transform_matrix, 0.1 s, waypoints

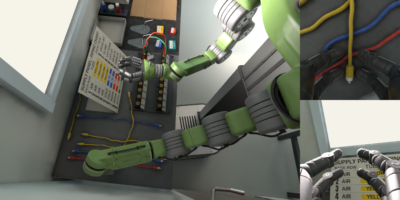R 525 -107 1093, 99 -5 14, -4 -99 -10, 22, tips 19 -19 147, 18 19 147, -18 19 147, -18 -19 147. L 623 263 818, -3 -4 -100, -73 68 0, 22, tips 19 19 146, 18 -19 146, -18 -19 147, -18 19 147. Base. Camera 460 336 1776, -6 -38 -92, -100 9 3
right matrix: -0.146 -0.039 0.988 0.525 -0.098 -0.994 -0.053 -0.107 0.984 -0.105 0.142 1.093; gripper: 0.022; thumb: 0.019 -0.019 0.147; index: 0.018 0.019 0.147; middle: -0.018 0.019 0.147; ring: -0.018 -0.019 0.147
left matrix: -0.678 -0.735 -0.033 0.623 -0.733 0.678 -0.043 0.263 0.053 -0.005 -0.999 0.818; gripper: 0.022; thumb: 0.019 0.019 0.146; index: 0.018 -0.019 0.146; middle: -0.018 -0.019 0.147; ring: -0.018 0.019 0.147
base: 0.000 0.000 0.000

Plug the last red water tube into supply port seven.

right matrix: -0.146 -0.047 0.988 0.526 -0.097 -0.993 -0.062 -0.106 0.984 -0.105 0.141 1.092; gripper: 0.023; thumb: 0.019 -0.020 0.147; ring: -0.018 -0.020 0.147
left matrix: -0.683 -0.729 -0.036 0.622 -0.728 0.684 -0.037 0.262 0.051 0.001 -0.999 0.811; gripper: 0.020; thumb: 0.019 0.017 0.147; index: 0.018 -0.017 0.146; middle: -0.018 -0.016 0.147; ring: -0.018 0.015 0.147
